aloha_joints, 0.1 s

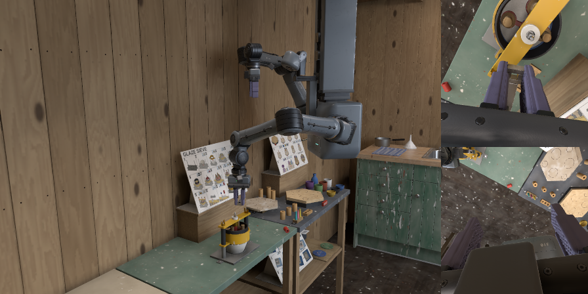R joints 157 -1 -141 69 79 104 -64, 392 5 693, 0 0 -100, 0 -100 0, 94. L joints 107 38 -120 103 -68 9 49, 488 225 224, 0 0 -100, 97 -25 0, 20. Torso joints 754. Base. Camera 632 1813 774, -4 -98 -18, -100 4 -2
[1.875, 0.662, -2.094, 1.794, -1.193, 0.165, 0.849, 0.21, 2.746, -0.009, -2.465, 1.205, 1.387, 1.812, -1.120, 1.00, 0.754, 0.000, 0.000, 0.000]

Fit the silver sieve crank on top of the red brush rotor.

[1.891, 0.679, -2.127, 1.728, -1.186, 0.188, 0.635, 0.00, 2.746, -0.009, -2.464, 1.205, 1.386, 1.813, -1.120, 1.00, 0.754, 0.000, 0.000, 0.000]
